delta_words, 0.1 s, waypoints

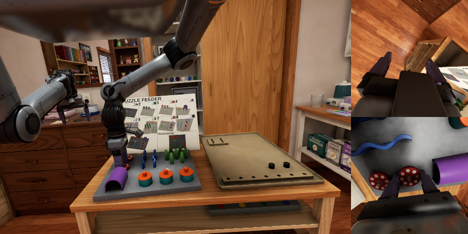R -236 325 610, 0 100 0, 6 0 -100, 55. L -498 167 803, -11 96 28, 93 -1 38, 94. Base. Camera 361, -2 23 97, 100 8 0

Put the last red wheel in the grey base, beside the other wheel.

R up 1 tipaway 0 open 8 L up 1 B500500500
